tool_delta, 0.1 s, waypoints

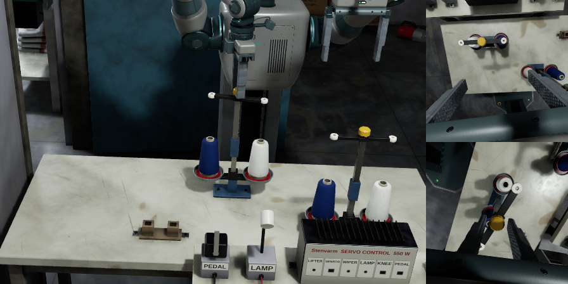R 106 806 1688, 0 100 0, 22 0 -98, 44. L 385 631 1553, 0 100 0, -100 0 -9, 128. Base. Camera 1169, 2 50 86, 100 -4 0

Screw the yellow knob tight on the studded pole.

R502498500500500467500 B500500500
